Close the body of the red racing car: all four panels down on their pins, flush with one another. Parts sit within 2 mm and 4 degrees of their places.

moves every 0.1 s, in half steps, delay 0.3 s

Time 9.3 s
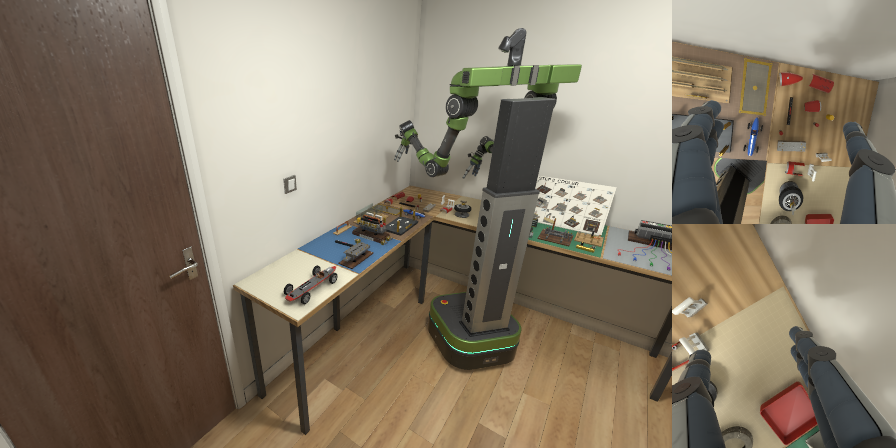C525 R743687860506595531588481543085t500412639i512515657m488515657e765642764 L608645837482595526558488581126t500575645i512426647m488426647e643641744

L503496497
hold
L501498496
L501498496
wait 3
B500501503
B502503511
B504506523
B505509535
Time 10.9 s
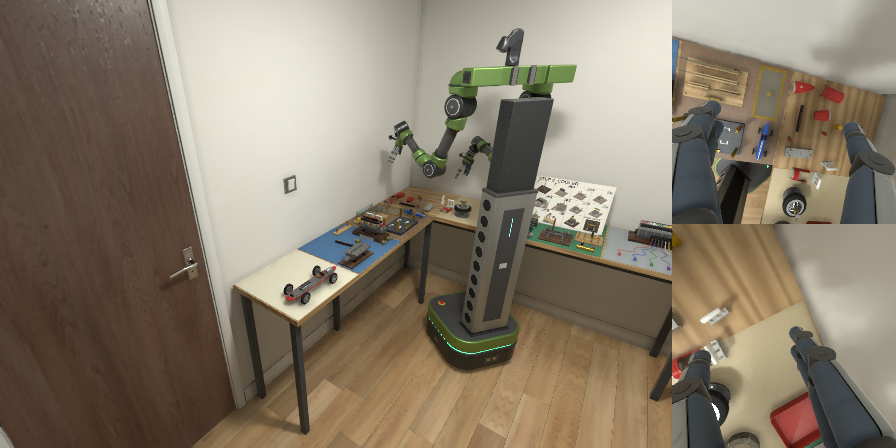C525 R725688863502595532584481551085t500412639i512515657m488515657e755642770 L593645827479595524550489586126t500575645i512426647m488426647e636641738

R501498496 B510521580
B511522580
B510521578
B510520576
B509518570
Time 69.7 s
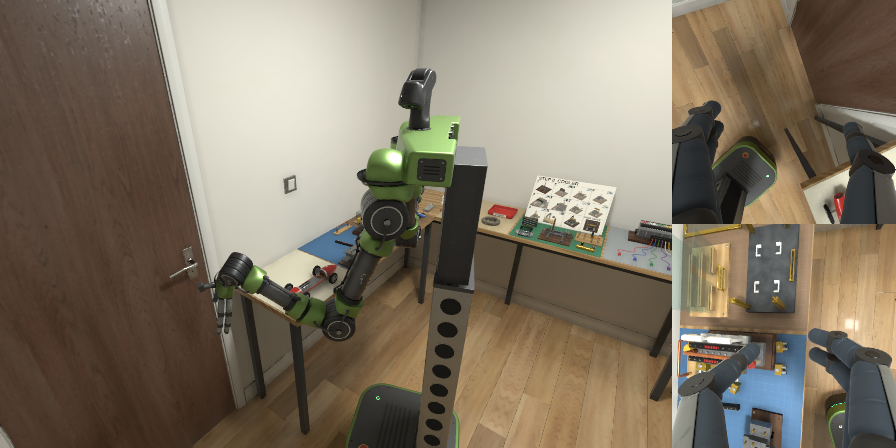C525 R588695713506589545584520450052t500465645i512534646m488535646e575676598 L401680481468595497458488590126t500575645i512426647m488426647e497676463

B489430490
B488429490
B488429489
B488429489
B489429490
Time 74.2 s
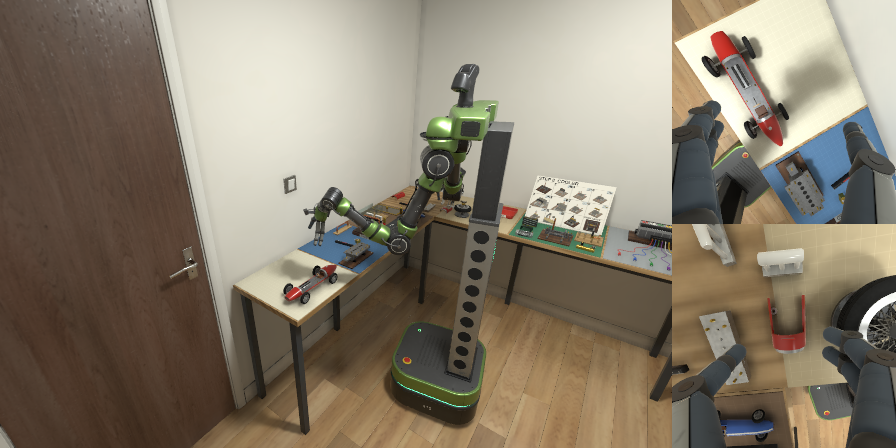C525 R686722819507599511575502434083t500449645i512549647m488550646e662671722 L469680616468595501471489595126t500575645i512426647m488426647e564676588

R503506500497500500500t500505500i500495500m500495500
R503518500491502503500
R506534503484502504500t500501500i500499500m500499500
R507546504480502505500t500507500i500495500m500495500
R506554503480502505500t500501500i500499500m500499500
R504556501t500507500i500495500m500495500
R501550499t500499500i500499500m500499500
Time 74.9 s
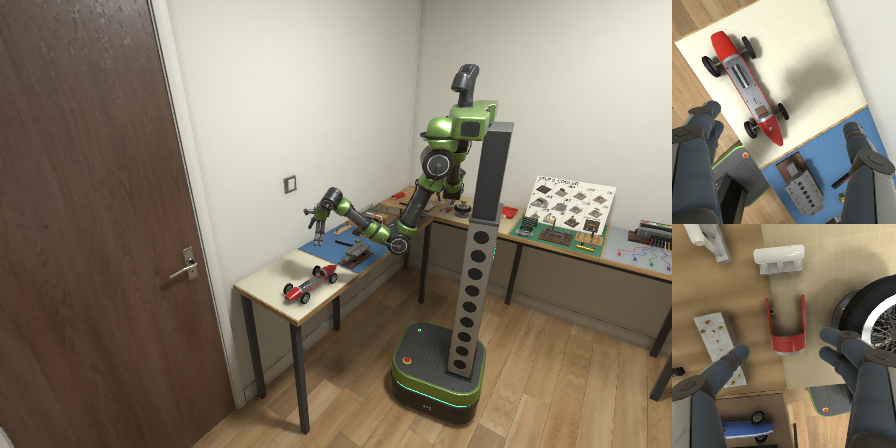C525 R686725820506600507575500433076t500453645i512546647m488546646e663670724 L469680616468595502471489595126t500575645i512426647m488426647e564676588

R500544497499500501500i500501500
R500534497i500501500m500501500
R501526499
R501518499
hold
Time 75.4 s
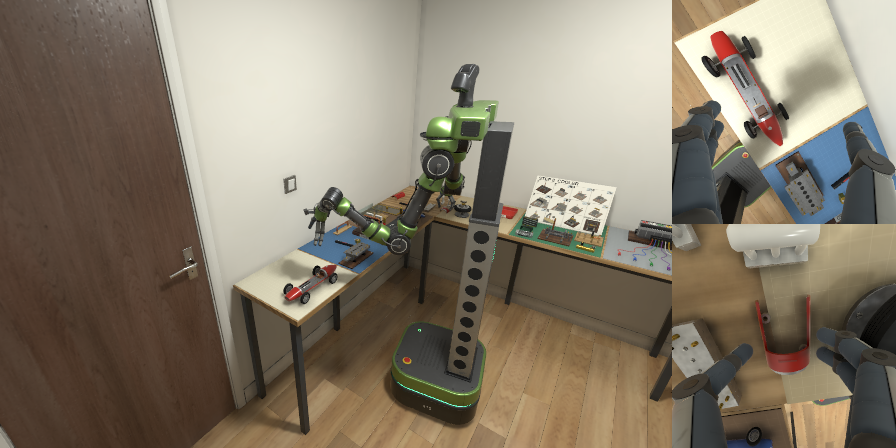C525 R687736820503600497574496433070t500456645i512543647m488543646e666665731 L469680616468595501471489595126t500575645i512426647m488426647e564676588

hold
hold
hold
Rt500509500i500492500m500491500
Rt500513500i500488500m500488500
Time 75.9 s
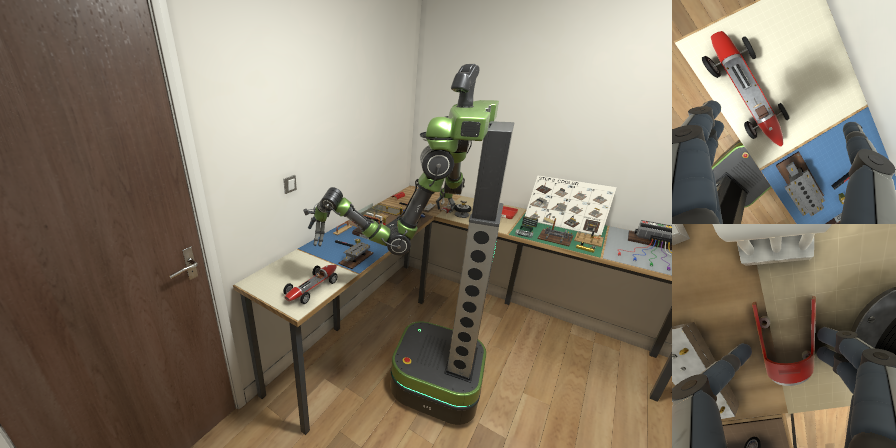C525 R687739820503600498574497433071t500456645i512544647m488544646e666665732 L469680616468595502471489595126t500575645i512426647m488426647e564676588

Ri500488500m500488500
Rt500512500i500488500m500488500
Rt500501500i500492500m500496500
Rt500507499i500495499m500495499
Rt500515497i500491498m500490498
Rt500522495i500486497m500486497
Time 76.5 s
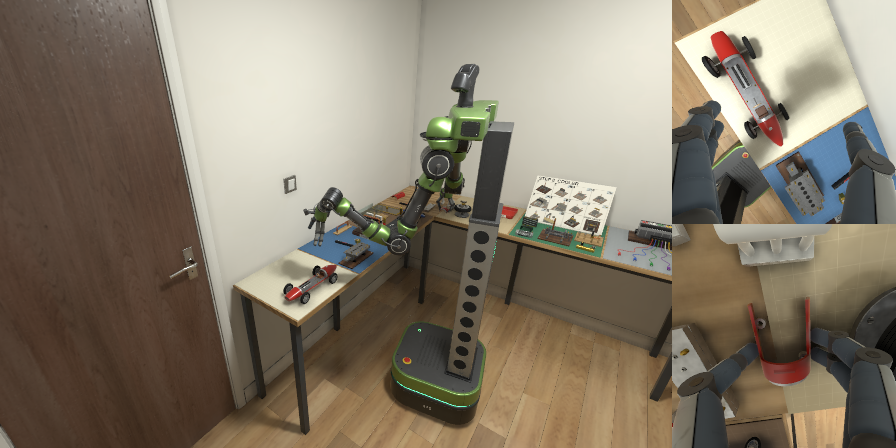C525 R687739820503600498574496433053t500464645i512534647m488535647e666665732 L469680616468595502471489595126t500575645i512426647m488426647e564676588

R501498496t500521495
R501486496t500521495i500484497m500484497
R501464496t500520495
R500438497501500499500
R500418497510500499500
R499408493523500497500
R492400489535500496500
R478398480544502496500
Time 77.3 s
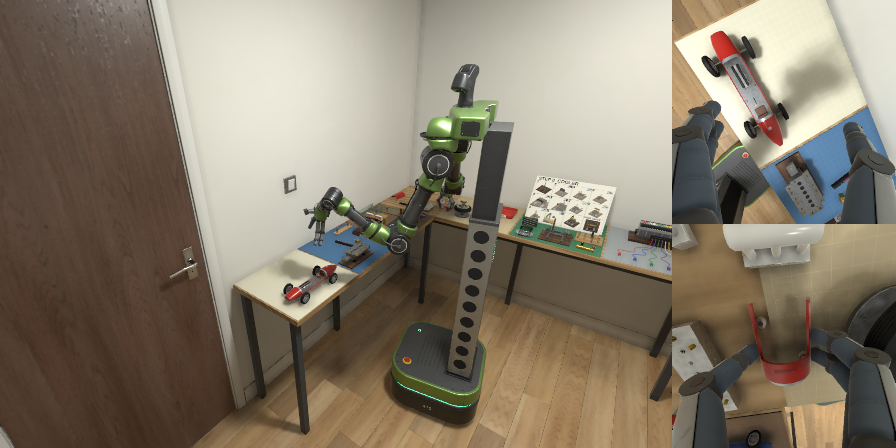C525 R687735820503600498574496433051t500466645i512534647m488534647e666666731 L469680616468595501471489595126t500575645i512426647m488426647e564676588

R452406468547502496500
R423424455548502498500
R397446444544502499500
R383460438541502502500
R376468436532500505500
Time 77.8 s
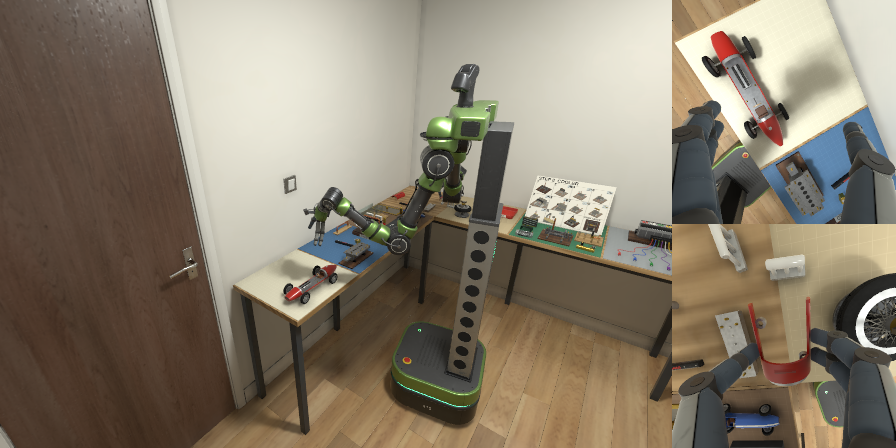C525 R684715818506598521574510433051t500466645i512534647m488534647e660674716 L469680616468595501471489595126t500575645i512426647m488426647e564676588

R376472436525500509500
R378472438515500513500
R378474438505500517500
R379472439498498518500
R378472441493498521500
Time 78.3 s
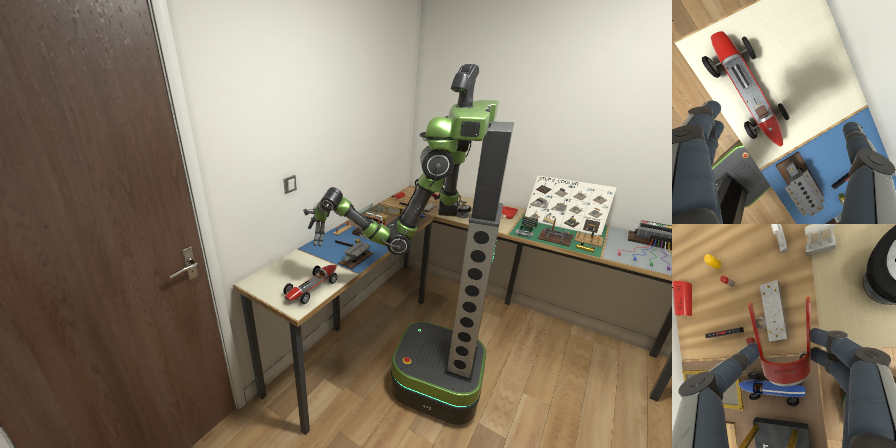C525 R660706807506588547573528438051t500466645i512534647m488534647e648682689 L469680616468595501471489595126t500575645i512426647m488426647e564676588

R378472441490498521500
R378472441487498521500
R379472439488498520500
R380472441490498518500
R390476445493498515500
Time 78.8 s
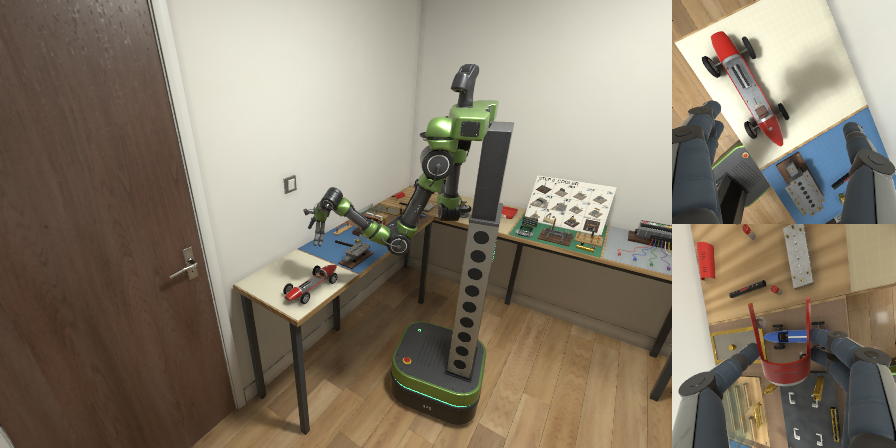C525 R630700794493588546568538438051t500466645i512534647m488534647e646682674 L469680616468595501471489595126t500575645i512426647m488426647e564676588

R402476451496498513500
R418482460498498510500
R437484467
R458490477501500504500
R477492488
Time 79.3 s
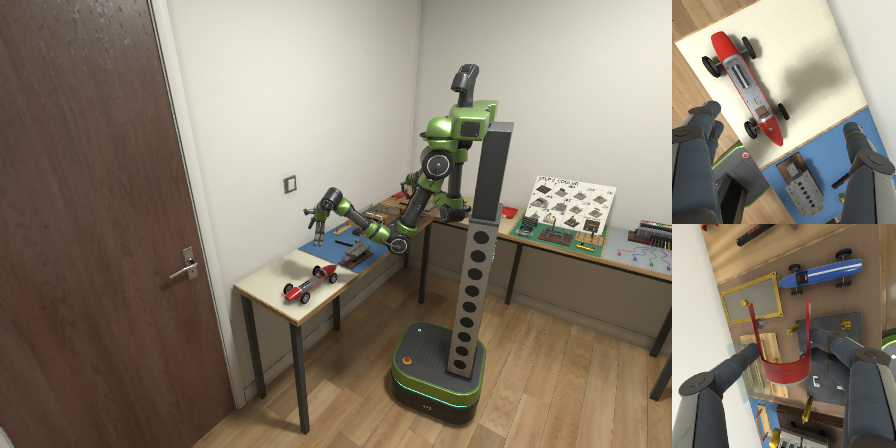C525 R608695783483590541565541436051t500466645i512534647m488534647e648681670 L469680616468595502471489595126t500575645i512426647m488426647e564676588

hold
hold
hold
hold
B500503500
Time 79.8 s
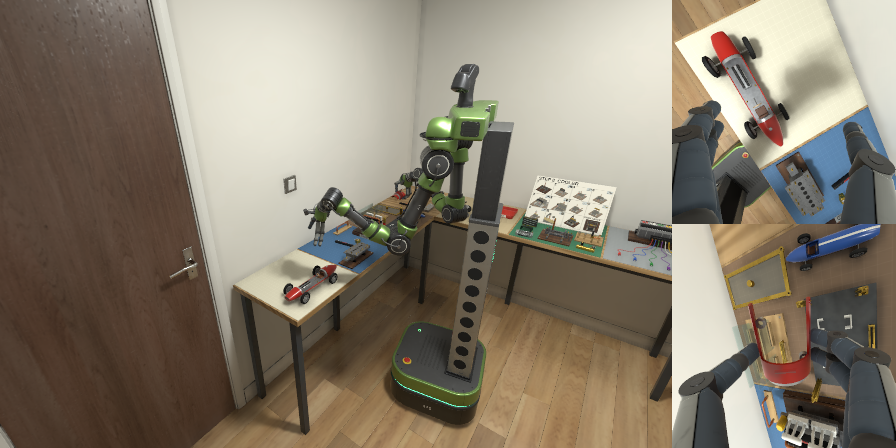C525 R599693779481589541564543436051t500466645i512534647m488534647e650681669 L469680616468595502471489595126t500575645i512426647m488426647e564676588

B501508501
B503514501
B504520502
B504526503
B505532503
B506537503
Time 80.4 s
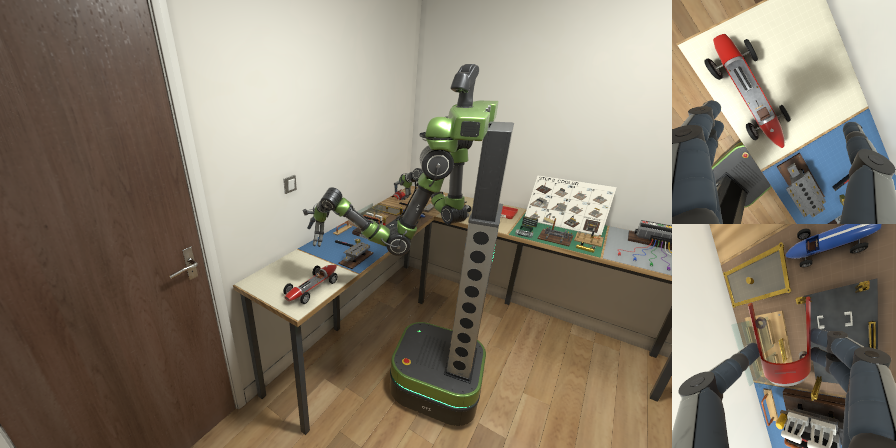C525 R597693777480589541564543436051t500466645i512534647m488534647e648681667 L468680614468595501471489595126t500575645i512426647m488426647e562676585

B507542504
B507546505
B508551505
B509555506
B509559506
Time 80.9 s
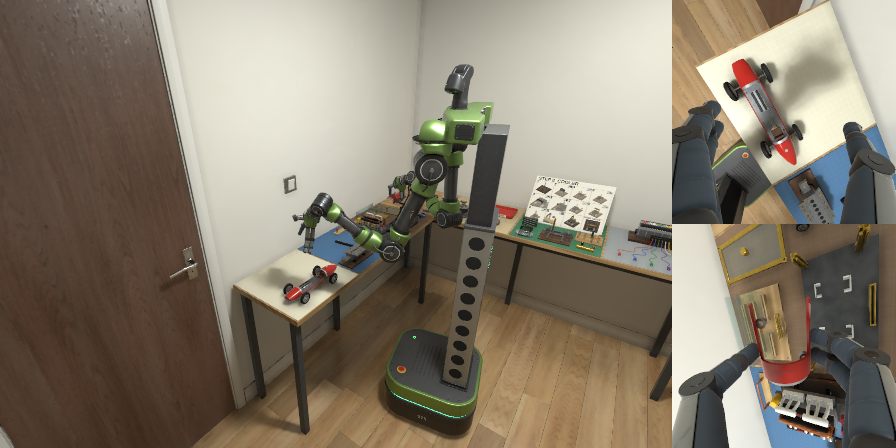C525 R585693762480589541565543437051t500466645i512534647m488534647e638681653 L457680597468595501469489595126t500575645i512426647m488426647e552676570

B510562506
B510566506
B511569507
B511571507
B512572507
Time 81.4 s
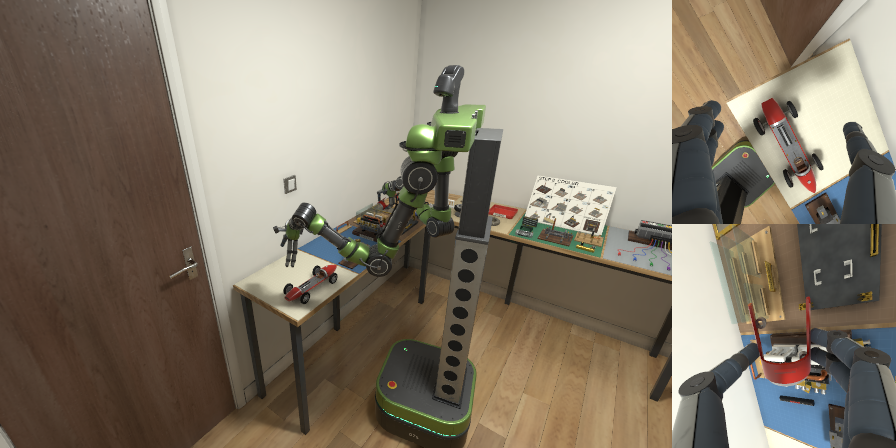C525 R564693737479589540566543438051t500466645i512534647m488534647e620681629 L440680569468595500467489594126t500575645i512426647m488426647e536676544

B512574508
B512575508
B511575508
B511574507
B511574507
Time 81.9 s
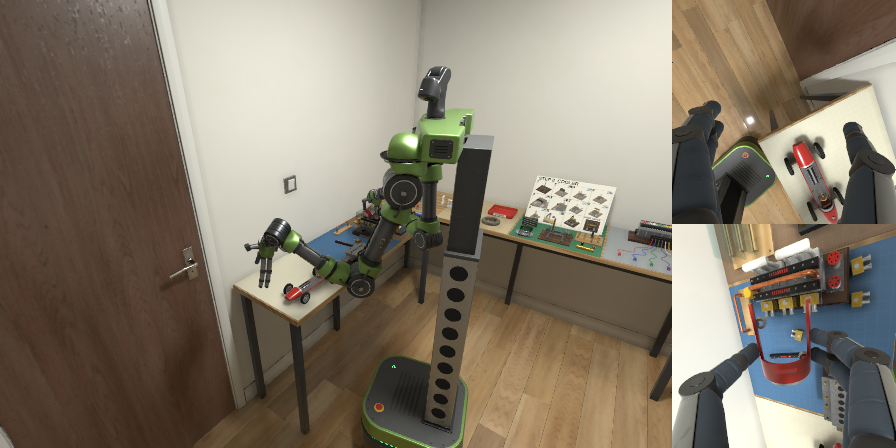C525 R539693704478589540567543440051t500466645i512534647m488534647e597681598 L419680533468595500465489593126t500575645i512426647m488426647e516676511

B512573507
B512572507
B511570507
B510568507
B510564507
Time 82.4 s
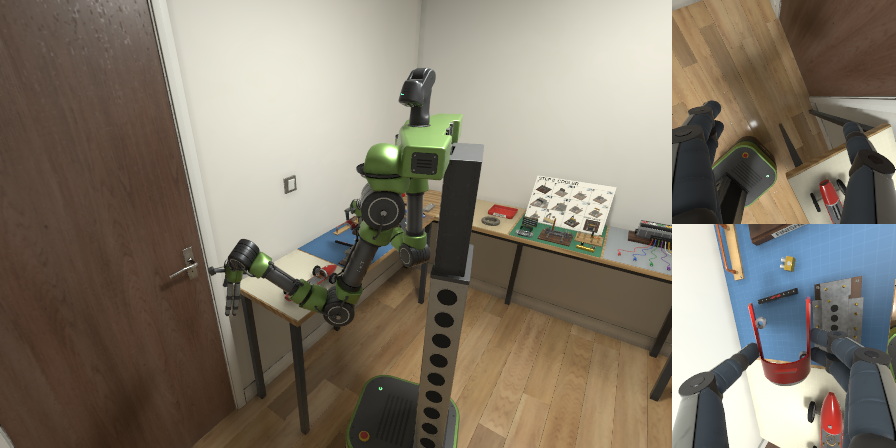C525 R514693669477589539569543442051t500466645i512534647m488534647e575681565 L399680495468595499463488592126t500575645i512426647m488426647e496676476

B510561506
B509557505
B509554505
B508549505
B507545505
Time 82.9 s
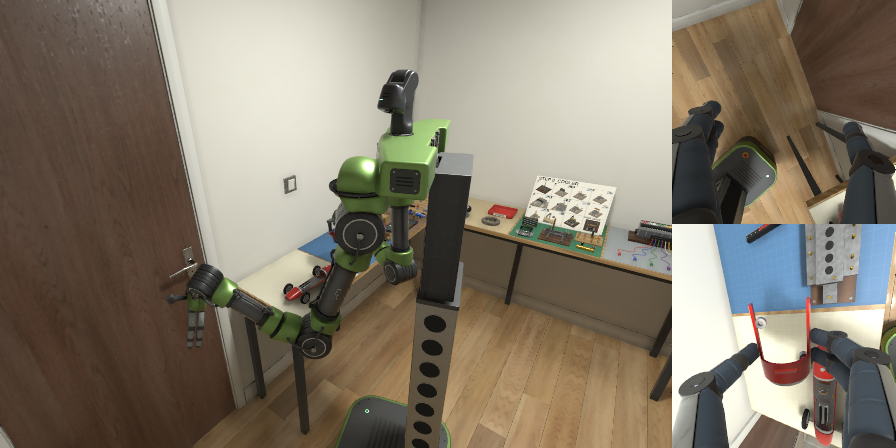C525 R492693637476589539570543444051t500466645i512534647m488534647e556681534 L381680460468595498460488591126t500575645i512426647m488426647e479676444

B506539504
B506534503
B505529503
B504524503
B502517502
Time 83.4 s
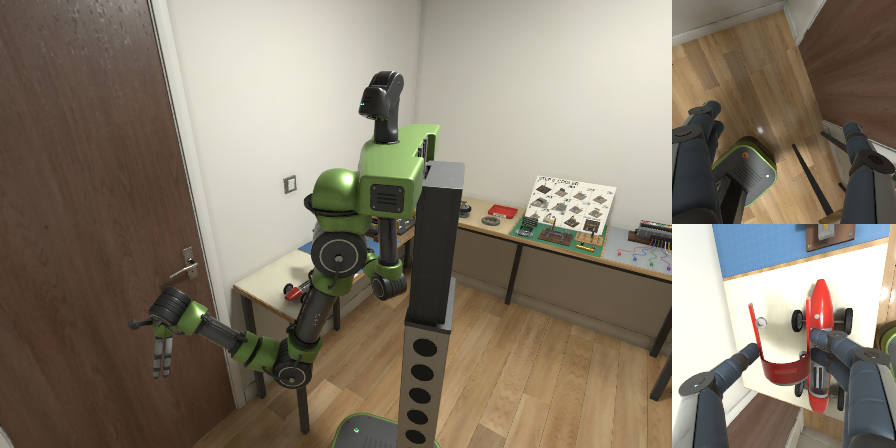C525 R476693612476589539571543445051t500466645i512534647m488534647e541681510 L368681434468595498459488590126t500575645i512426647m488426647e465676417

B502511501
B501506500
hold
hold
hold
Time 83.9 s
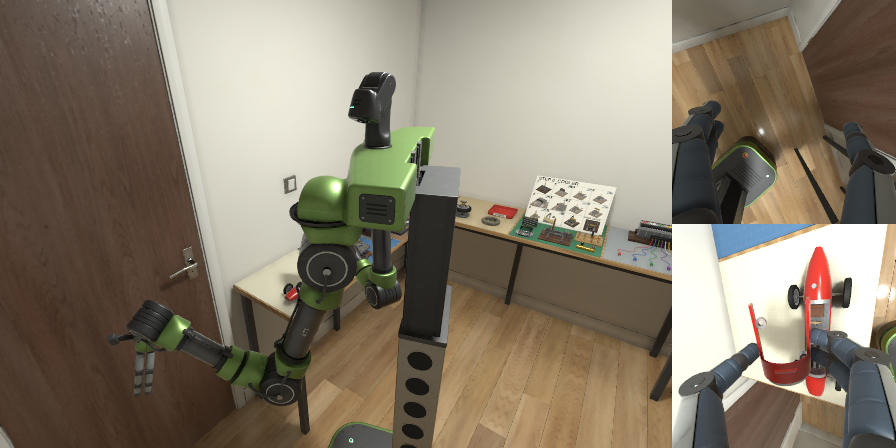C525 R470693604475589538572543446051t500466645i512534647m488534647e536681503 L364681424468595497458488590126t500575645i512426647m488426647e462676410

hold
hold
R501518499493500496500
R500542500483500489500
R499572501469500480500
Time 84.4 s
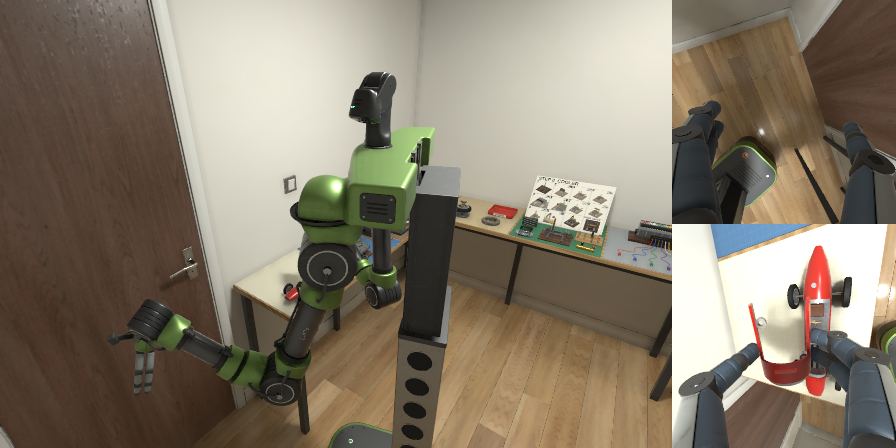C525 R470693604475589538572543445051t500466645i512534647m488534647e536681502 L364680424468595497458489590126t500575645i512426647m488426647e461676409

R499588501459500473500
R499596501454500470500
R499592501455498468500
R501578501464498474500
R500558500473498481500
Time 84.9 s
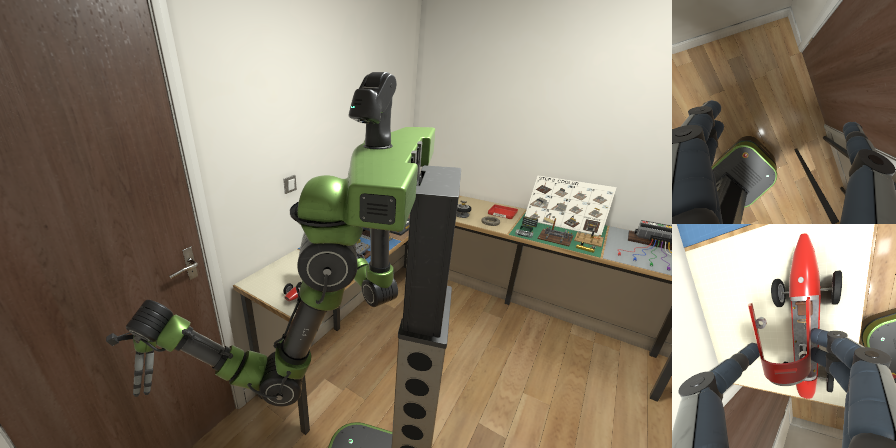C525 R470703603484596525575528440051t500466645i512534647m488534647e533682508 L364680424468595497458489590126t500575645i512426647m488426647e461676409

R501534499485500490500
R501514499
hold
hold
hold
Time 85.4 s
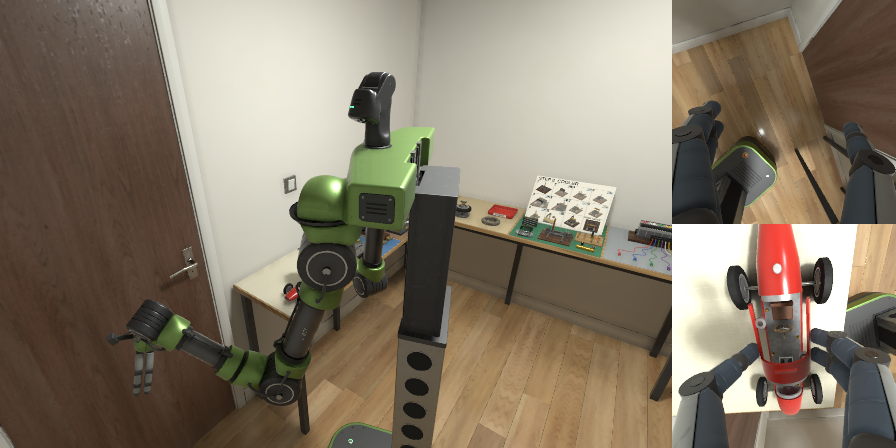C525 R470719603501600500578499438051t500466645i512534647m488534647e526682520 L364680424468595497458489590126t500575645i512426647m488426647e461676409

R500510500501504499500
R499520501503506497500
R497532500503506497500
R499534499
R501532499
R503528500
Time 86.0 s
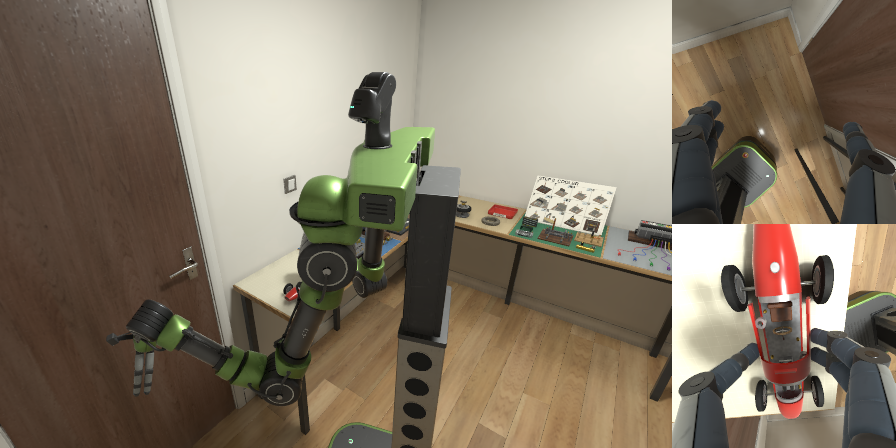C525 R470721603502600499577498436051t500466645i512534647m488534647e526682520 L364680424468595497458489590126t500575645i512426647m488426647e461676409

R503520500
R504516501
R504510501
R504506501
R501504501
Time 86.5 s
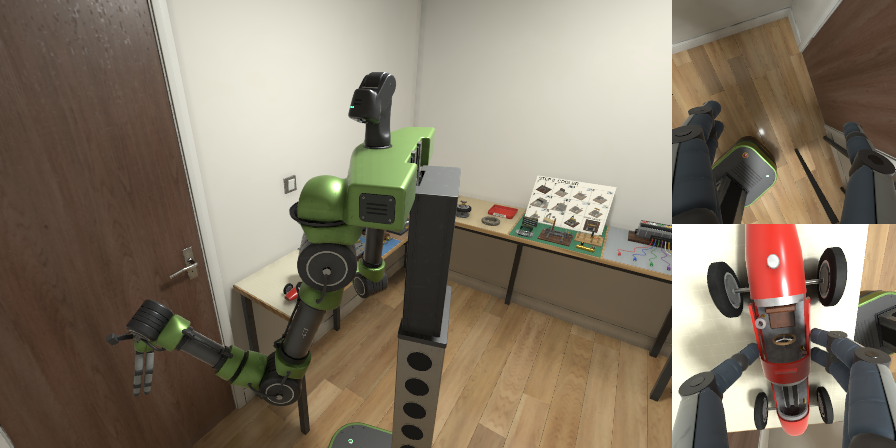C525 R469728603503600500576498435051t500466645i512534647m488534647e526682519 L364680424468595497458489590126t500575645i512426647m488426647e461676409

R503506500
R503506500
R501506499
R501504499
hold
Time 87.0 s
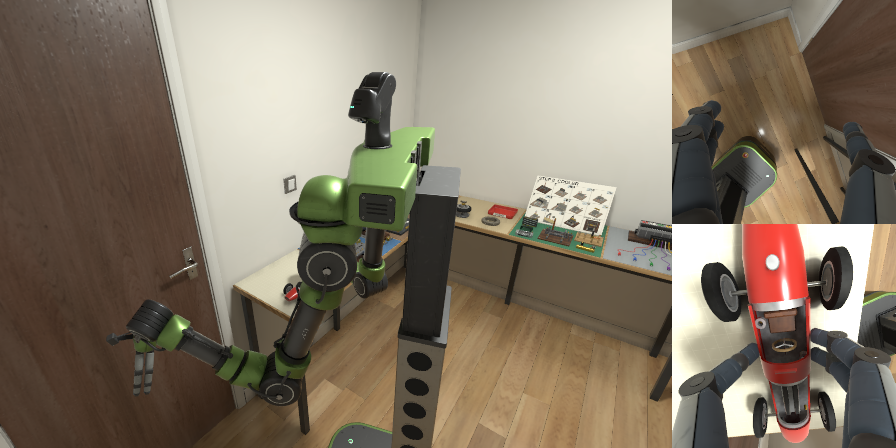C525 R470730604503600500576498435051t500466645i512534647m488534647e527682519 L364680424468595497458489590126t500575645i512426647m488426647e461676409

R501500499
hold
hold
Rt500510499i500492499m500491499
Rt500499500i500499500m500499500
Rt500498500i500501500m500501500
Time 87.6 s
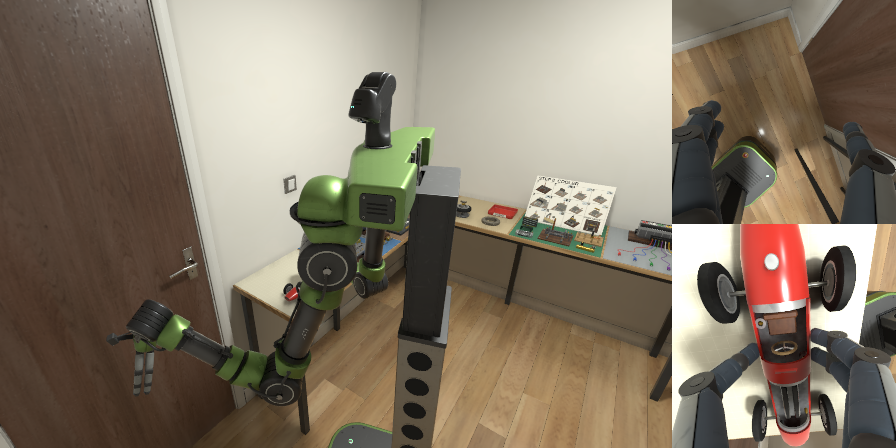C525 R470731604503600500576498435051t500466645i512534647m488535647e527682519 L364680424468595497458489590126t500575645i512426647m488426647e461676409

Rt500497500i500503500m500503500
Rt500497500i500504500m500504500
Rt500494500i500506500m500506500
Ri500504500m500504500
hold
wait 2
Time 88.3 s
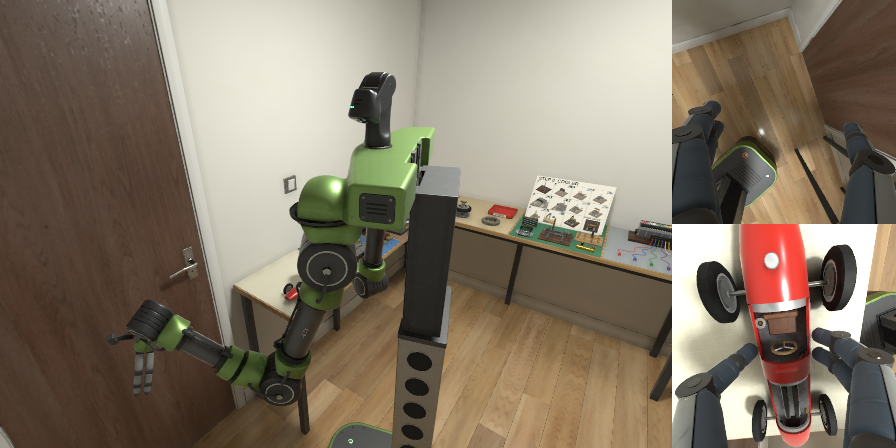C525 R470731604503600500576498435060t500462645i512539647m488539647e527682519 L364680424468595497458489590126t500575645i512426647m488426647e461676409

R501492499
R501480499
R503462503
R504442507503500500500
R507424518508502503500
R514414534518504510500
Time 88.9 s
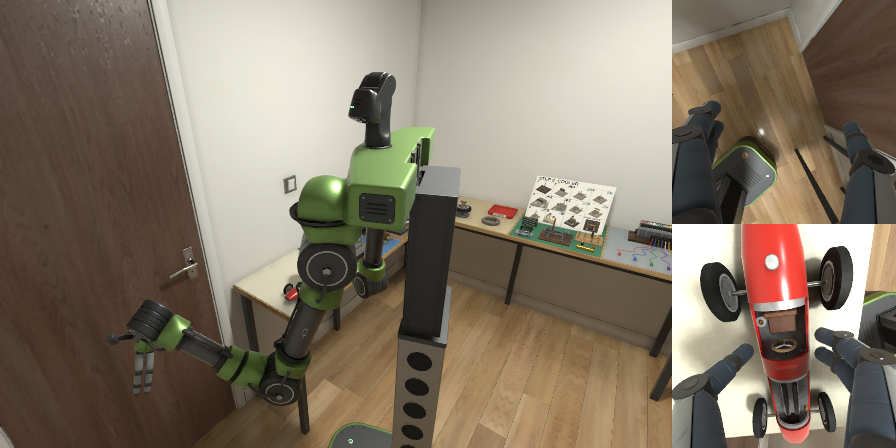C525 R470729604503600500576498435066t500458645i512541647m488541647e527682519 L364680424468595497458489590126t500575645i512426647m488426647e461676409

R521412555530508516500
R527416577537510520500
R532420592539512523500
R533424599538512522500
R531430598534512520500
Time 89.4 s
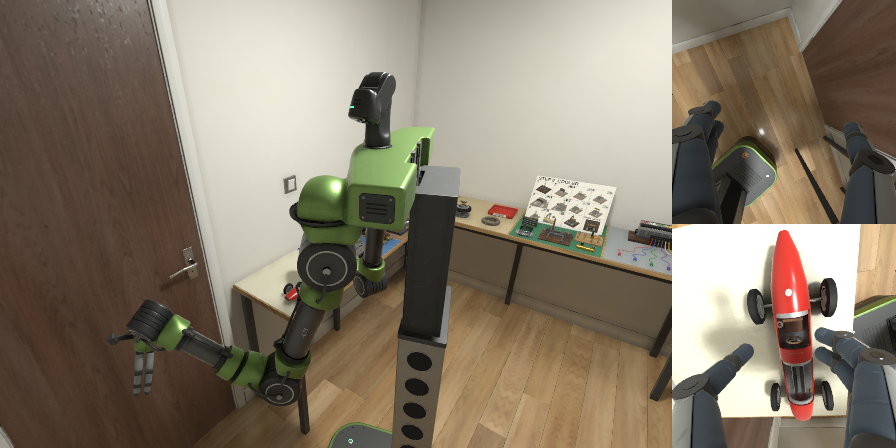C525 R472713611497599512574510433066t500458645i512541647m488541647e527682519 L364680424468595497458489590126t500575645i512426647m488426647e461676409

R529438589528512517500
R525448574522510514500
R519460557517506509500
R512472538511504506500
hold
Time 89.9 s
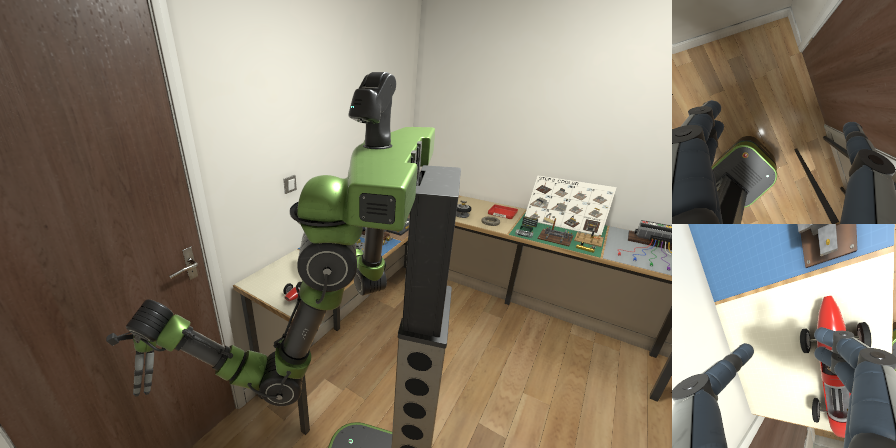C525 R478698631485592536565537433066t500458645i512541647m488541647e526682522 L364680424468595497458489590126t500575645i512426647m488426647e461676409

hold
R503498500
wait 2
B500499500
B499496500
B498492500
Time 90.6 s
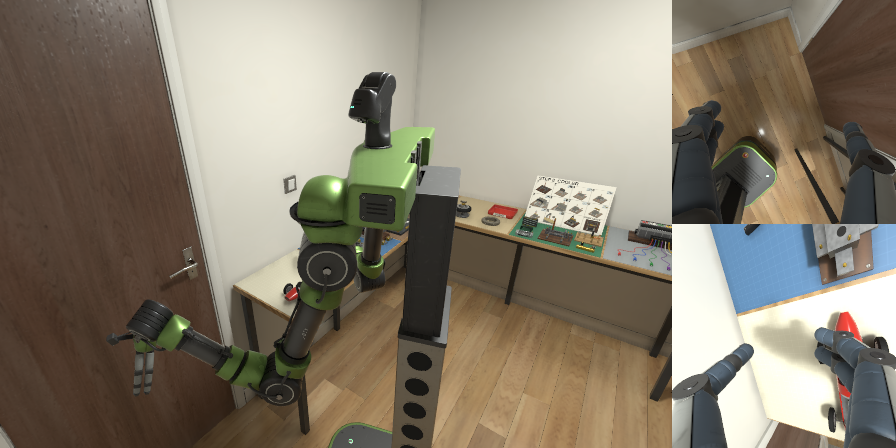C525 R480694638483589542562543434066t500458645i512541647m488541647e526681526 L364680424468595497458489590126t500575645i512426647m488426647e461676409

B497488500
B497483500
B496479500
B495475500
B493471500
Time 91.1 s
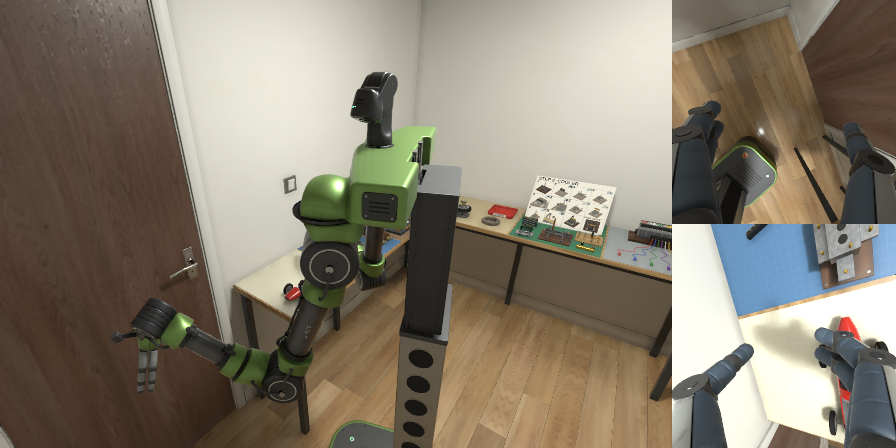C525 R482694642483589543562543434066t500458645i512541647m488541647e528681530 L366680428468595497458488590126t500575645i512426647m488426647e464676413

B493467500
B492464500
B492460500
B490456501
B490452501
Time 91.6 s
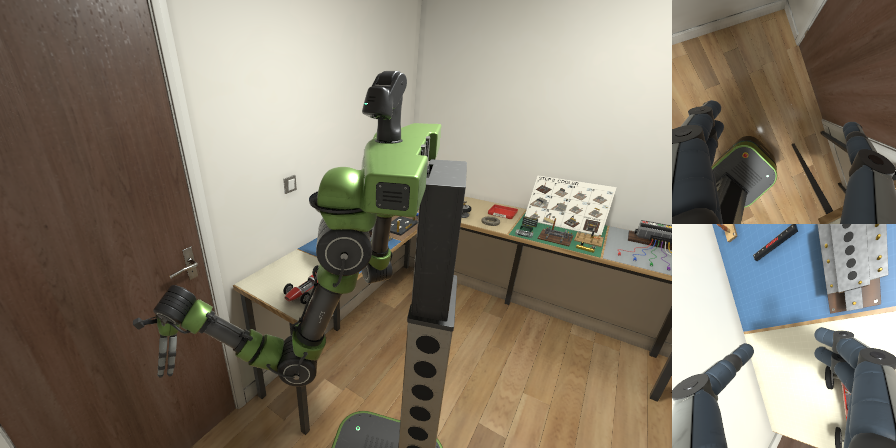C525 R490694654483589543562543434066t500458645i512541647m488541647e535681540 L374680440468595497458488590126t500575645i512426647m488426647e470676424

B489449500
B489446500
B488444500
B487441500
B486438500
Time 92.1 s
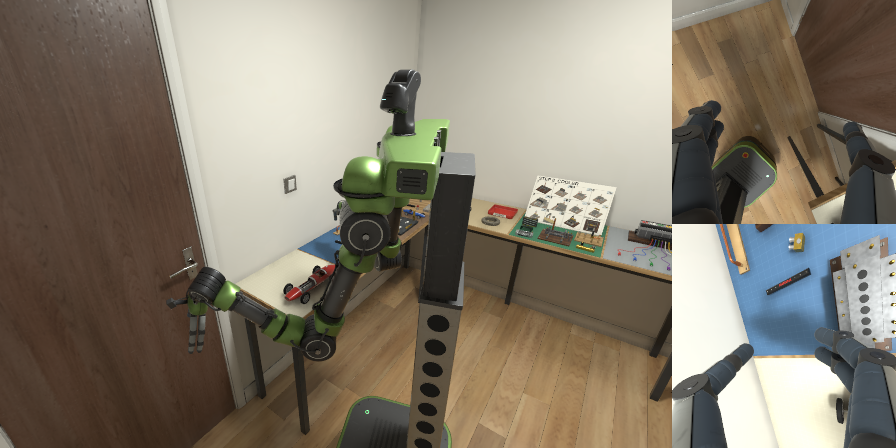C525 R504694678483589542562543434066t500458645i512541647m488541647e550681566 L388680464468595497458488590126t500575645i512426647m488426647e486676449

B486436501
B486434501
B486431500
B485429500
B485428500
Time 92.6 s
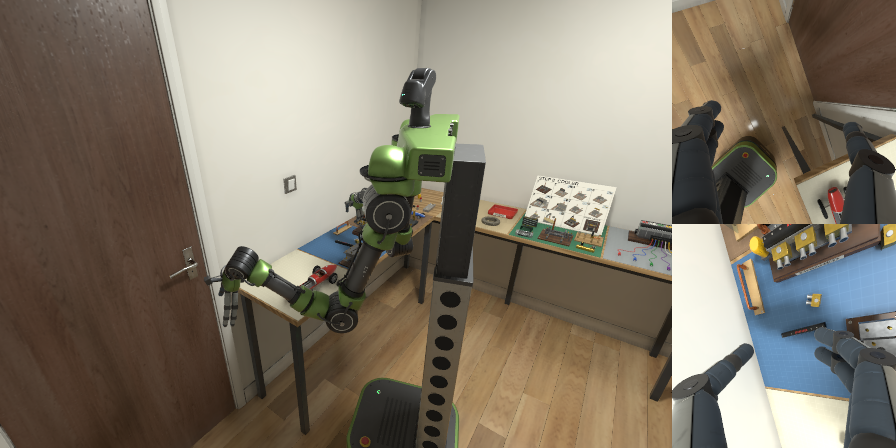C525 R519694703483589542562543434066t500458645i512541647m488541647e564681588 L404680489468595497458488590126t500575645i512426647m488426647e500676472

B484427501
B484426500
B484425500
B484425500
B484424501
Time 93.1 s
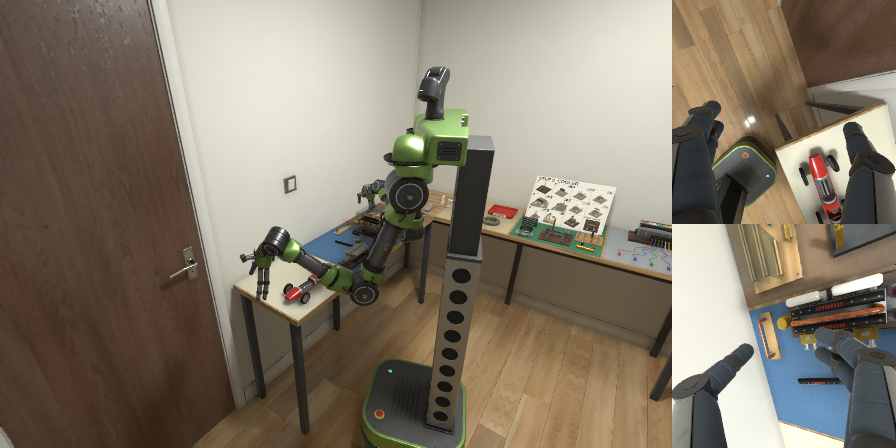C525 R539694736483589542562543434066t500458645i512541647m488541647e583681620 L424680522468595497458489590126t500575645i512426647m488426647e519676504

B483424501
B484424500
B484425500
B484425500
B484426501
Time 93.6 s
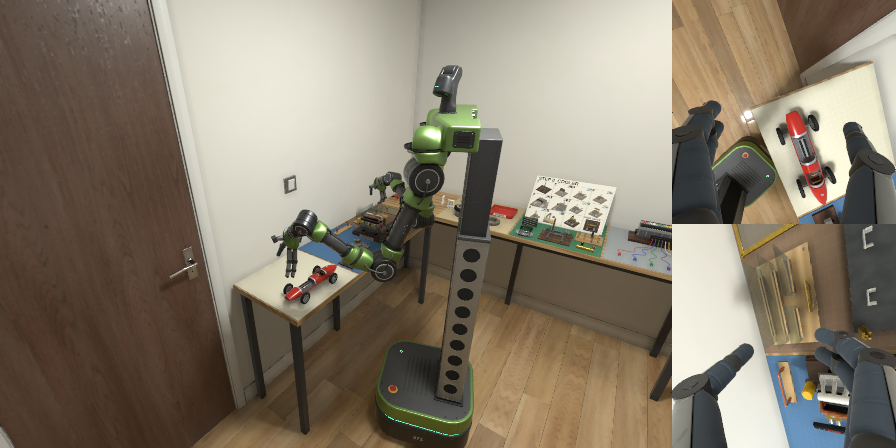C525 R560694771483589542562543434066t500458645i512541647m488541647e604681655 L445680556468595497457489590126t500575645i512426647m488426647e541676539

B484427501
B485429500
B485431500
B486432500
B486434501
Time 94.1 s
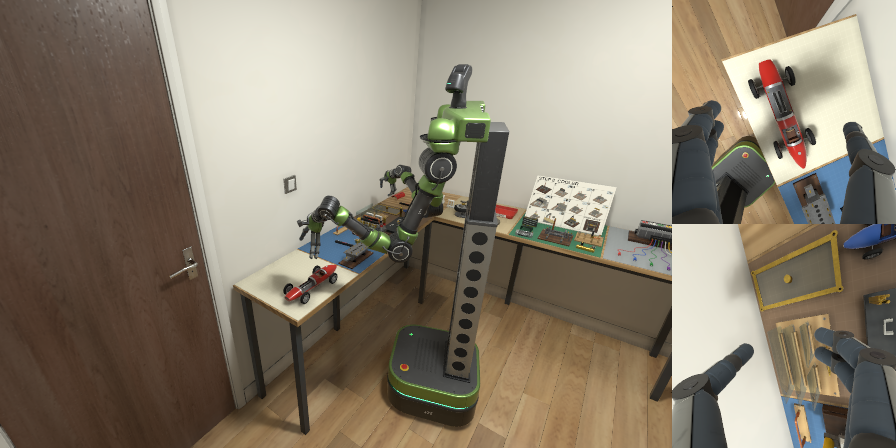C525 R580694805483589542562543435066t500458645i512541647m488541647e625681689 L466680590468595497457489590126t500575645i512426647m488426647e561676573

B486436500
B486439500
B487441500
B488444501
B489448500
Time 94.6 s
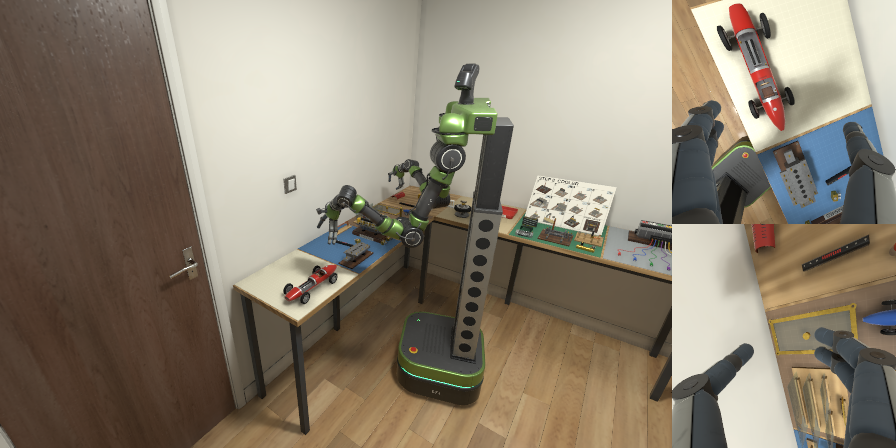C525 R598694835483589542562543435066t500458645i512541647m488541647e643681720 L484680621468595497457489590126t500575645i512426647m488426647e580676603

B490451500
B491454500
B491457501
B491461500
B492465500
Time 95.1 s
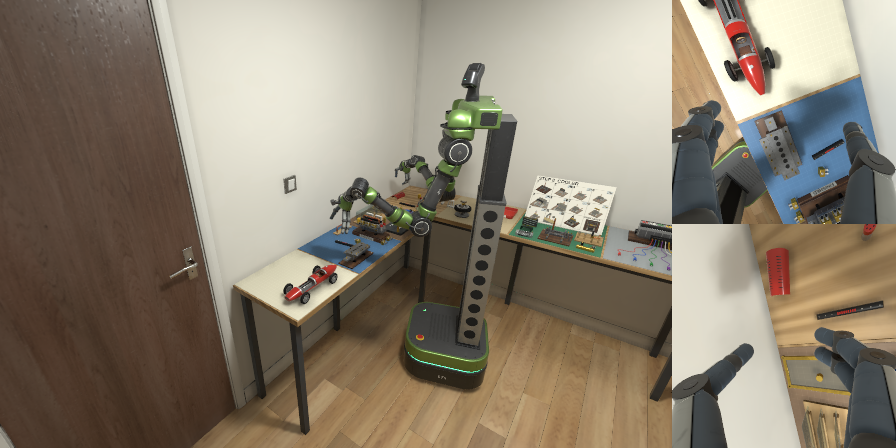C525 R614694862483589542562543435066t500458645i512541647m488541647e661681750 L500680647468595497457489590126t500575645i512426647m488426647e598676633

B493468500
B494472500
B495476500
B496481500
B497485500
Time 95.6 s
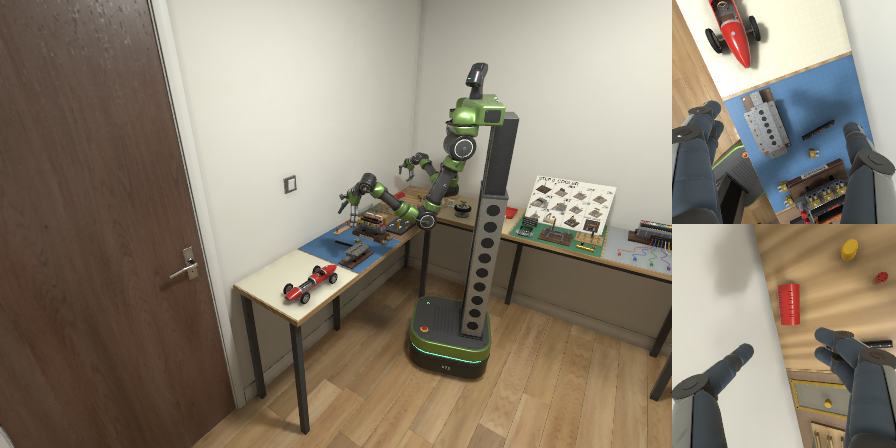C525 R623694877483589542562543435066t500458645i512541647m488541647e669681763 L509680662468595497457489590126t500575645i512426647m488426647e606676646

B498489500
B499494500
hold
hold
R500500497i500501500
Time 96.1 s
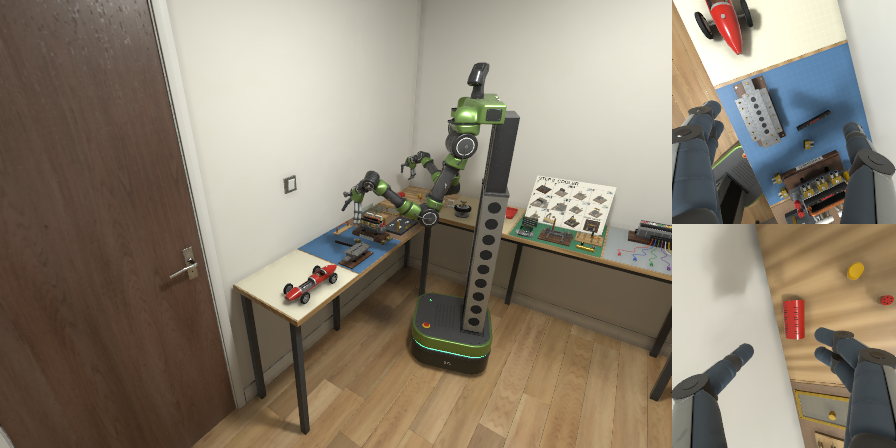C525 R627694884483589542562543435066t500458645i512541647m488541647e674681772 L513680669468595497457489590126t500575645i512426647m488426647e611676655

R497512506
R493530515497500500500
R487548524496500499500
R481562530493500496500
R478574535493500496500
